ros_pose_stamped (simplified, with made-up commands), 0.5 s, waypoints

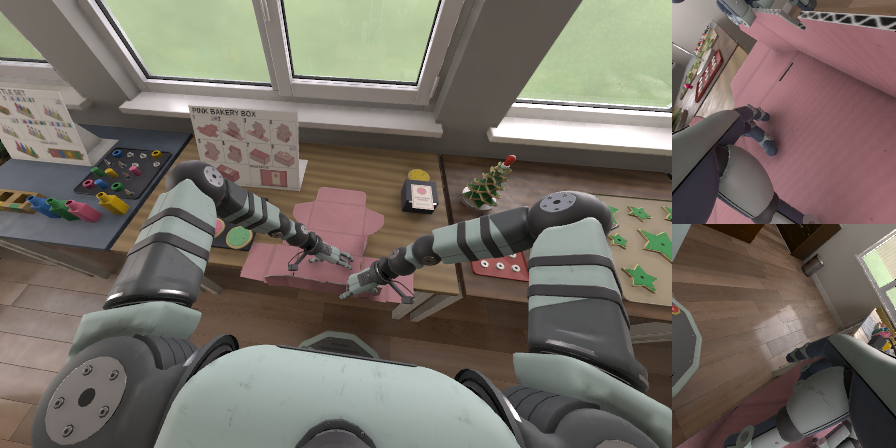R 304 -36 54, 0 6 -100, -34 94 5, 63, tips 21 -13 102, 13 89 104, 6 36 61, -7 32 53. L 406 61 0, 3 1 -100, 4 100 1, 81, tips 13 29 90, 17 -111 90, 5 -65 91, -11 -111 87. Base. Head 7 58. Camera 116 1 739, 53 7 -85, 12 -99 0
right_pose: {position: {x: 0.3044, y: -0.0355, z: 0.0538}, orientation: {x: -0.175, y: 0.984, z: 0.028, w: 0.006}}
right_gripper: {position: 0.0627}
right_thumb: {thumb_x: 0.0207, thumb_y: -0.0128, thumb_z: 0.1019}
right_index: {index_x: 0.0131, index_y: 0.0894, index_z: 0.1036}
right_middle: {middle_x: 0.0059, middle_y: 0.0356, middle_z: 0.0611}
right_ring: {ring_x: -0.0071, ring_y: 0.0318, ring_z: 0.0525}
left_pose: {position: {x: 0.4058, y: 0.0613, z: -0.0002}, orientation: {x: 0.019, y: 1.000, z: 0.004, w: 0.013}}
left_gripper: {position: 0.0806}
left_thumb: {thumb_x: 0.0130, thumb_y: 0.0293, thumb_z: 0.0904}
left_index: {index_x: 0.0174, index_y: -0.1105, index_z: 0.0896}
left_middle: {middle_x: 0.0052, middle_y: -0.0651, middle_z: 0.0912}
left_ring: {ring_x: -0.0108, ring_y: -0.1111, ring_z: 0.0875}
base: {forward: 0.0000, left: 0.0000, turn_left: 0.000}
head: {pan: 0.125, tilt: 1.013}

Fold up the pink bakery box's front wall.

right_pose: {position: {x: 0.3034, y: -0.0110, z: 0.0552}, orientation: {x: -0.148, y: 0.988, z: 0.034, w: 0.007}}
right_gripper: {position: 0.0442}
right_thumb: {thumb_x: -0.0014, thumb_y: -0.0028, thumb_z: 0.1021}
right_index: {index_x: 0.0130, index_y: 0.0894, index_z: 0.1042}
right_middle: {middle_x: 0.0049, middle_y: 0.0364, middle_z: 0.0647}
right_ring: {ring_x: -0.0105, ring_y: 0.0383, ring_z: 0.0599}
left_pose: {position: {x: 0.3987, y: 0.0647, z: -0.0170}, orientation: {x: 0.027, y: 0.999, z: 0.026, w: 0.001}}
left_thumb: {thumb_x: 0.0131, thumb_y: 0.0317, thumb_z: 0.0889}
left_index: {index_x: 0.0167, index_y: -0.1101, index_z: 0.0899}
left_middle: {middle_x: 0.0077, middle_y: -0.1215, middle_z: 0.0860}
left_ring: {ring_x: -0.0106, ring_y: -0.1113, ring_z: 0.0881}
base: {forward: 0.0000, left: 0.0003, turn_left: 0.001}
